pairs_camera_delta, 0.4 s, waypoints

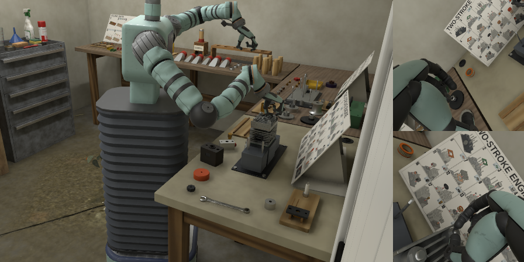R 308 -57 1403, 6 91 41, 100 -5 -2, 3, tips 13 27 90, 16 49 93, 6 37 55. L 235 -375 1668, -3 92 40, -88 -21 41, 25, tips 14 -14 91, 13 -65 92, 5 -37 62. Base. Camera 694, 3 -91 -41

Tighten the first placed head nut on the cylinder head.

R: position x=+0 y=+1 z=+0 rotation rx=-0.5 ry=+12.6 rz=+5.7 grip=-3 thumb thumb_x=+6 thumb_y=+22 thumb_z=-13 index index_x=+5 index_y=-22 index_z=-18 middle middle_x=+0 middle_y=+1 middle_z=-1 | L: position x=+0 y=+0 z=-1 grip=+1 thumb thumb_x=+0 thumb_y=+0 thumb_z=+0 index index_x=+0 index_y=+0 index_z=+0 middle middle_x=+0 middle_y=+0 middle_z=-1 | base forward=+0 left=+0 turn_left=+0.0
